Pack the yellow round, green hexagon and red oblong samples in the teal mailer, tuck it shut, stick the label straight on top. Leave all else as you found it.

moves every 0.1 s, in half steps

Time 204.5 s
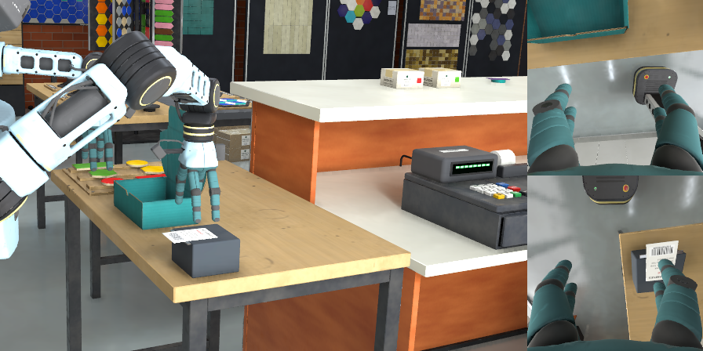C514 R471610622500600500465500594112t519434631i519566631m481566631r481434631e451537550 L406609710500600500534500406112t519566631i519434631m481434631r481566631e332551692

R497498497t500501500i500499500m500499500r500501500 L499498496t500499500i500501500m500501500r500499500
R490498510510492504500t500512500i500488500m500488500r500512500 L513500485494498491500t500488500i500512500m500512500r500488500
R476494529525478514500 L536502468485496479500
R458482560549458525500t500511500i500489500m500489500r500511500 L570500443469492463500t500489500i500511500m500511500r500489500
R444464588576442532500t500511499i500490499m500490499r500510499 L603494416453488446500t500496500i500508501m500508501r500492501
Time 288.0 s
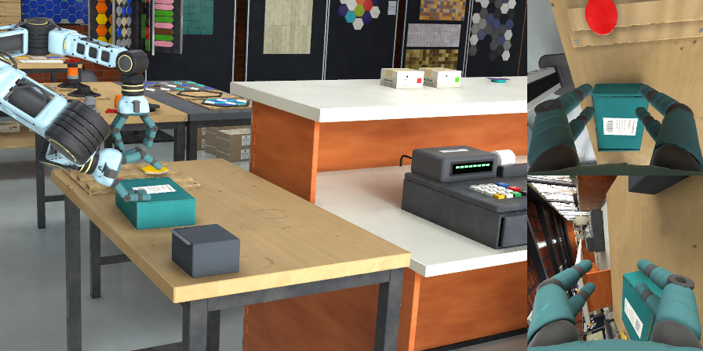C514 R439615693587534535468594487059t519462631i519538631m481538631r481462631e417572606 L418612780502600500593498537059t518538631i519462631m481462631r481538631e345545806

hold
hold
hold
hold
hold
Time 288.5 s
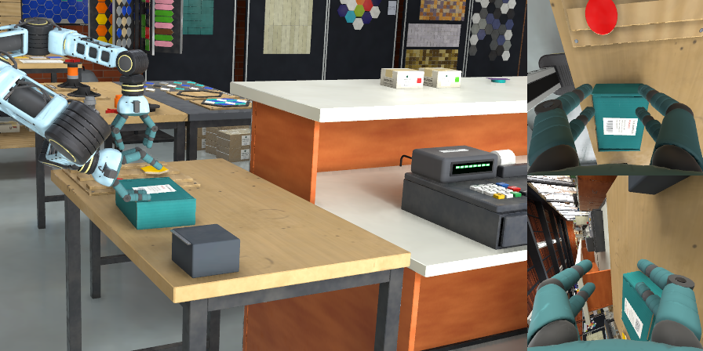C514 R439615693587534535468594487059t519462631i519538631m481538631r481462631e417572606 L418612780502600500593498537059t518538631i519462631m481462631r481538631e345545806

done
